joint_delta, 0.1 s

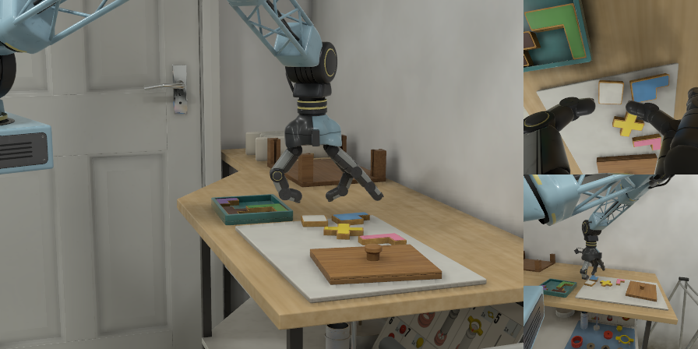R joints 66 62 63 106 112 -58 -121, 666 -251 61, 3 -1 -100, 85 -52 3, 47, tips 0 -36 158, 30 124 157, 0 34 160, -30 124 157. Torso joints 503. Camera -336 -1555 438, 55 81 -19, 83 -56 -1

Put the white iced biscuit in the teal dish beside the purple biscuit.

R493507488500484509509501t500500500i500500500m500500500r500500500
